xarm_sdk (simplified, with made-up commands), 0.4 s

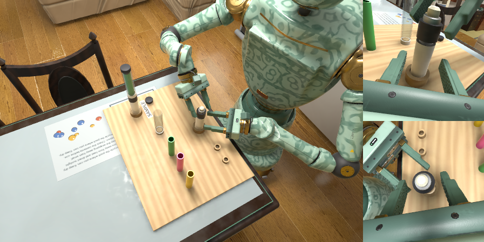R 483 -78 856, 6 62 -78, 100 -10 1, 56. L 464 -47 800, 55 -82 -14, -83 -55 -1, 56. Base. Camera 891 238 1568, -38 -39 -84, -74 68 2
right.set_servo_cartesian([482.8, -78.0, 855.9, 179.6, -38.6, 84.8])
right.set_gripper_position(433)
left.set_servo_cartesian([464.1, -46.8, 799.9, -175.3, -81.9, -61.0])
left.set_gripper_position(431)
base.move(0.0, 0.0, 0.0)

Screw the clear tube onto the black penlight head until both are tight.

right.set_servo_cartesian([490.0, -95.8, 895.5, 171.9, -30.3, 100.1])
left.set_servo_cartesian([486.5, -76.4, 784.2, -174.9, -81.9, -61.4])
base.move(0.1, -0.1, 0.0)
